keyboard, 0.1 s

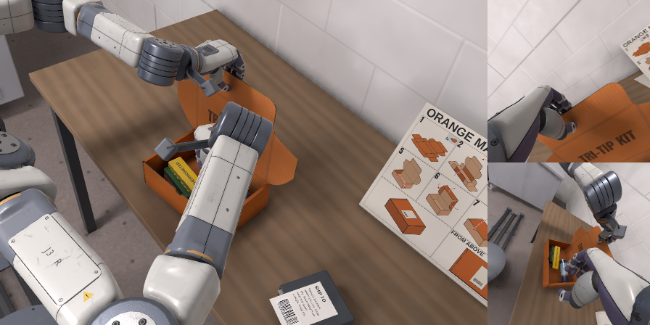R -17 668 592, 0 100 0, -29 0 96, 37, tips 15 21 124, 21 73 125, 4 73 125, -13 74 122, -28 76 109. L 21 668 860, 31 90 32, -61 44 -65, 15, tips 15 -32 125, 21 -61 126, 4 -63 125, -13 -61 122, -27 -64 109. Base. Camera 1798, 5 73 68, 100 -7 0

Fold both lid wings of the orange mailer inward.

L> f1 x3 thumb 0 2 1 index 0 -1 0
